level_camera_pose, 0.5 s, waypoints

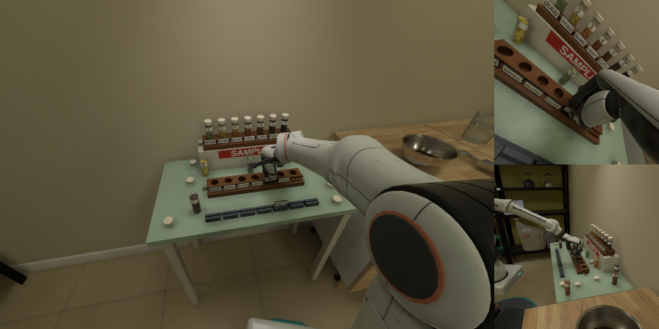R 99 544 610, 9 99 11, -21 -9 97, 0, tips 21 57 176, 34 76 178, 9 76 178, -14 60 80, -31 59 73. Base. Head 7 38. Camera 614, 0 62 78, 100 0 0
R525636403509599511479491597000t500500500i500500500m500500500r500500500l500500500 B500500500 E500500

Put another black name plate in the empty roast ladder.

R525639402504599510479491597000t502519493i498492496m499491495r500500499l501499501
